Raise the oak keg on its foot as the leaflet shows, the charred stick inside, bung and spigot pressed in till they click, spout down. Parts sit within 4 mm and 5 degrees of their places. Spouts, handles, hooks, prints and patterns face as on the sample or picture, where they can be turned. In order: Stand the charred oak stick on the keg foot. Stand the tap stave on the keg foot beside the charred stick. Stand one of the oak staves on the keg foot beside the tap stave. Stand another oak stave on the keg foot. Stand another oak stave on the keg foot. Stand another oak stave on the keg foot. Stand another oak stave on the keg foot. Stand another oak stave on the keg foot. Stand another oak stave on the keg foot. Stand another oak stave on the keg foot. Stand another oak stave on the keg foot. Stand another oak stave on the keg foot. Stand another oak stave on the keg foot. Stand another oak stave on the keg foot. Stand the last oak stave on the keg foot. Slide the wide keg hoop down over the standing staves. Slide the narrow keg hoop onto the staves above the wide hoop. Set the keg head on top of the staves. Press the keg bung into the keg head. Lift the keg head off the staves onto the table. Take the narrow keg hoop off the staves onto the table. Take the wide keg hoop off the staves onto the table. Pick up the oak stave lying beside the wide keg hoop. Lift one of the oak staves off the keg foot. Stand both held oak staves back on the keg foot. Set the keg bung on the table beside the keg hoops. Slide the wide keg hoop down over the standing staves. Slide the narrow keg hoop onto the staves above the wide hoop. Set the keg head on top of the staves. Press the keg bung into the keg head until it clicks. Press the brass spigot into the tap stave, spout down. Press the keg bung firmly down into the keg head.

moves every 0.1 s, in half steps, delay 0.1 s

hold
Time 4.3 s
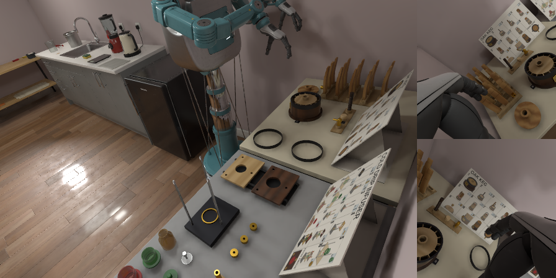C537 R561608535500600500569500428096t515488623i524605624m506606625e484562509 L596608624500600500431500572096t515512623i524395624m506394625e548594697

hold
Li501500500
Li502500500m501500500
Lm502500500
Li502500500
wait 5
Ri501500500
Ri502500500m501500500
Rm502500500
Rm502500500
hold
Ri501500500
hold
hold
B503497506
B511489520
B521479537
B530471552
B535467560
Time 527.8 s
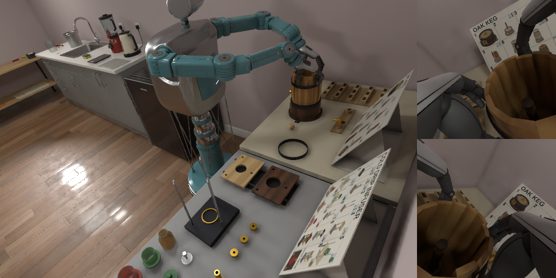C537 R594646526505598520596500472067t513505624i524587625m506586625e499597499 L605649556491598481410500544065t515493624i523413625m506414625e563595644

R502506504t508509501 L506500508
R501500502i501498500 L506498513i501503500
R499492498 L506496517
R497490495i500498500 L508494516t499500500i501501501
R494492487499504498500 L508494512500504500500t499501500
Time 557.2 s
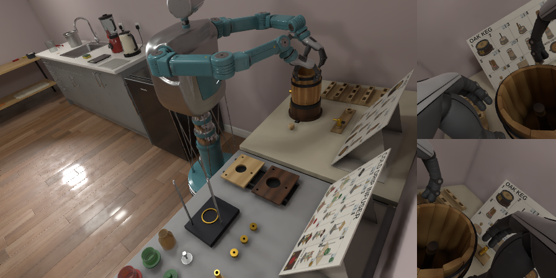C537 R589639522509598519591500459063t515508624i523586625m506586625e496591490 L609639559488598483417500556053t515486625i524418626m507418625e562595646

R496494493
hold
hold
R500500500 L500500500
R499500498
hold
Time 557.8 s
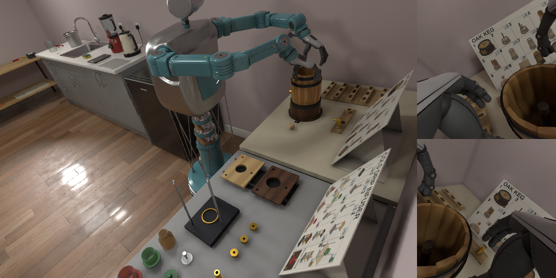C537 R589638521508598519591500459063t515508624i523586625m506586625e496591489 L610638560488598483417500556063t515492625i524414626m507414625e562594647

hold
hold
R499494503500494500500t500506500i500494500m500495500
R498486505498488501500t500512500i500488500m500489500
R498474510496478502500t500513500i500487500m500488500
R497470513495470503500t500511500i500488500m500489500
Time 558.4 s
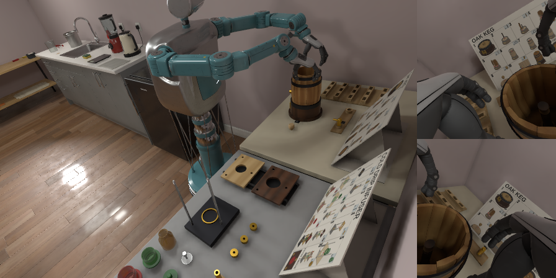C537 R588636521507598519594500465049t515515624i523578625m506579625e496590489 L610638560488598483417500556063t515492625i524414626m507414625e562594647

R497476517493462504500t500501500i501500500m500499500
R495486521493456504500t500505499i500498500m500498500
R495496521490454503500t500501500i500498500m500497500
R495500521490454503500t500503500e504492512
R495502521492452502500t500500501i500499500m501500500e504486513
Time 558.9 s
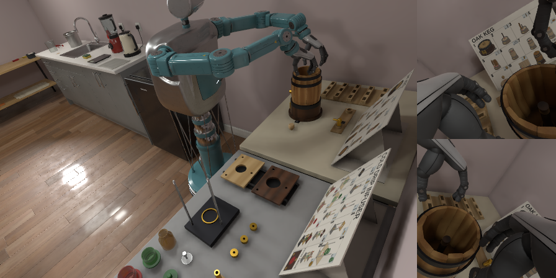C537 R587632526498599512600502502034t515523624i524571625m506571625e497588491 L610638560488598483417500556063t515492625i524414626m507414625e562594647

R494500519491452500500t500505500i500498500m500498500
R495500521490454498500t501500500i501500500m500500501
R493502521490454498500t500504499i500497500m500497500
R493500521490454498500t500499500i500500501m500499500e507494523
R493500517493458499500i500501500e508490525
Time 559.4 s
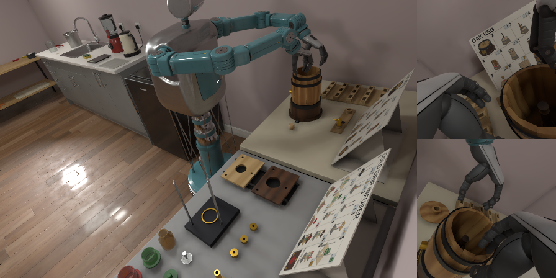C537 R585632531496600502590503543029t515525624i524568625m506569625e499587496 L610638560488598483417500556063t515492625i524414626m507414625e562594647

R495500513495468498500i500501500
R497502508496480497500
R499502503497490499500
R500500500
hold
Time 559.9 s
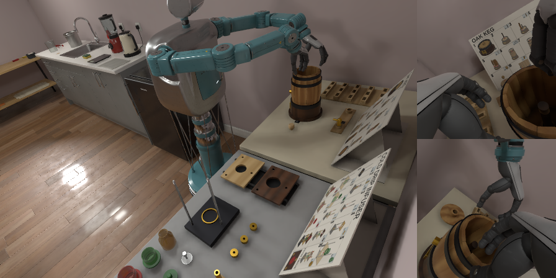C537 R584633534497600497579504561030t515524624i524569625m506569625e500586499 L610638560488598483417500556063t515492625i524414626m507414625e562594647

hold
R499504498t500503500i500497500m500498500
R499508498i500498500m500499500
R499516498t500507499i500497499m500497499
R499524498t500501500i500499500m500499500
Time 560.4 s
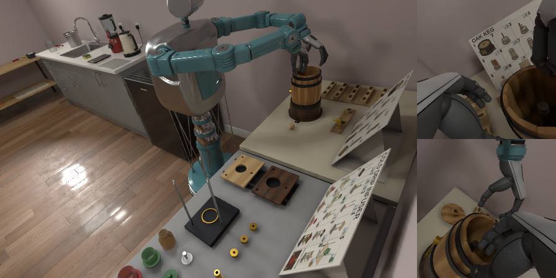C537 R584634533497600497579504561025t515528624i524567625m506568625e499587499 L610638560488598483417500556063t515492625i524414626m507414625e562594647

R497528499t500503499i500498499m500498499
R498526501t500498501i500500501m500500501
R500518500
R500512500
R500506500t500499500
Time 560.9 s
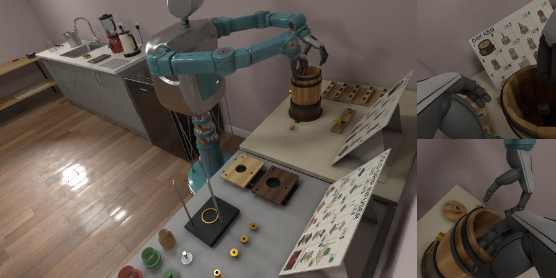C537 R584640533497600498579504561024t515527625i524566626m506567626e499591499 L610638560488598483417500556063t515492625i524414626m507414625e562594647

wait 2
R500500500
Rt500503500i500496500m500497500
Rt500505500i500493500m500494500
Rt500505500
Rt500505500i500499499m500494500
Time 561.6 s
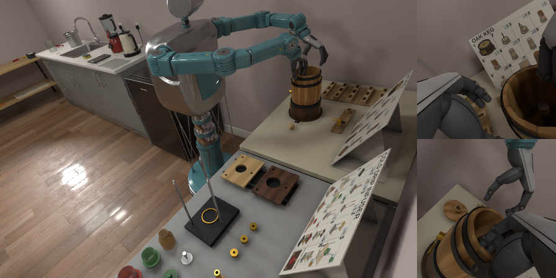C537 R584640533497600497579504561018t515530624i524563626m506563626e499591499 L610638560488598483417500556063t515492625i524414626m507414625e562594647

Rt500505500m500494500
Rt500500499i500498499m500499499
Rt500504498i499495499m500498498
Rt500507497i499493499m500496497
Rt501511497i499493499m500495498
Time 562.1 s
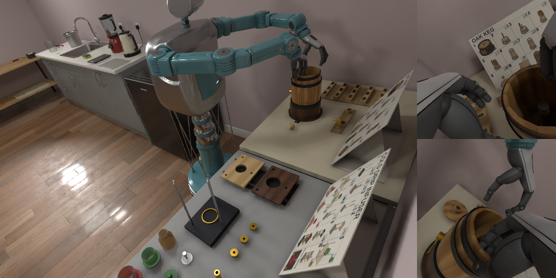C537 R584640533497600497579504561013t515532624i524561625m507560625e499591499 L610638560488598483417500556063t515492625i524414626m507414625e562594647

Rt501509498i499494499
hold
Ri499495498m499496498
Rt501509497i499494498
hold
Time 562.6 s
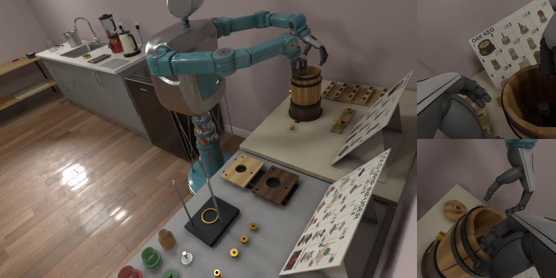C537 R584640533497600497579504561009t515535624i524558625m506558624e499591499 L610638560488598483417500556063t515492625i524414626m507414625e562594647

Rm500496499
hold
hold
Ri499495498
hold
hold
Rt500509498
hold
hold
Rt501509497
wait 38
Rt500509498
Rt500504499i500498499m500498499
Rt500499500i500501500m500501500
hold
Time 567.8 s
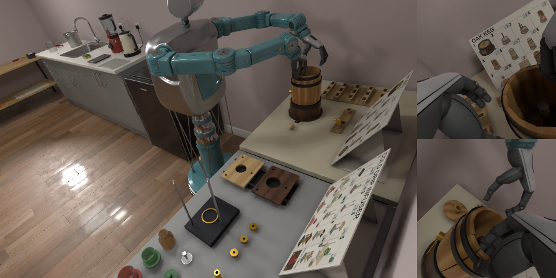C537 R584640533497600497579504561009t515534624i524558625m506558625e499591499 L610638560488598483417500556063t515492625i524414626m507414625e562594647

Rt500498500i500502500m500502500
Rt500498500i500502500m500502500
Rt500497500i500503500m500504500
Rt500494500i500507500m500508500
Ri500507500
Rt500496500
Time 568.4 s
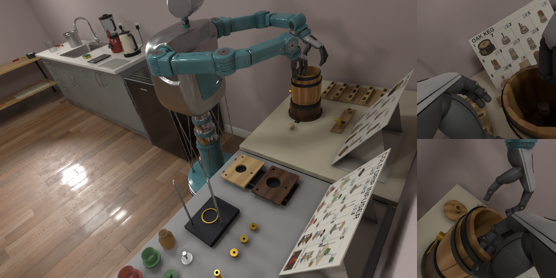C537 R584640533497600497579504561024t515528624i524566625m507566625e499591499 L610638560488598483417500556063t515492625i524414626m507414625e562594647

hold
Rt500499500
hold
R500498500
hold
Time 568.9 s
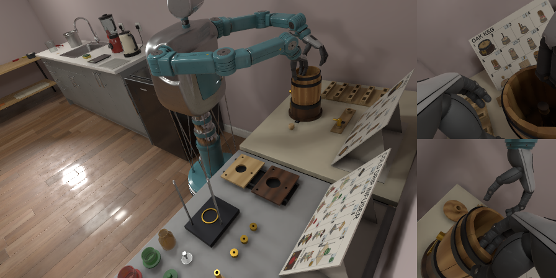C537 R584640533497600497579504561027t515526624i524568625m507568625e499591499 L610638560488598483417500556063t515492625i524414626m507414625e562594647

R500494500
R500488500
R499474498
R496460497
R490456489
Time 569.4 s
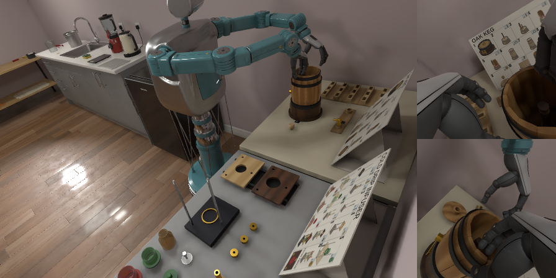C537 R584635533497600497579504561027t515526624i524568625m507568625e499588498 L610638560488598483417500556063t515492625i524414626m507414625e562594647

R480460478
R472470467
R465478457e473484436
R467486461
R476490474
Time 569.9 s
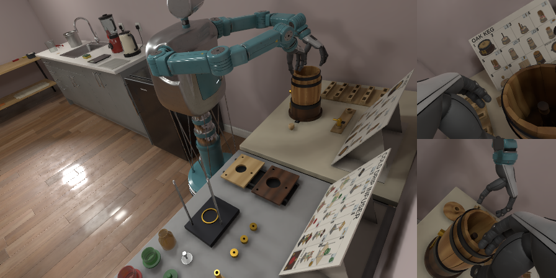C537 R576627524497600497579504561027t515526624i524568625m507568625e494584484 L610638560488598483417500556063t515492625i524414626m507414625e562594647

R488494488
R496498496
hold
hold
R493502490500502500500t500496500i500504500m500504500 L502512508502494499500t500504500i500497500m500497500
R484506477502506499500t500492500i500507500m500507500 L503526519504488498500
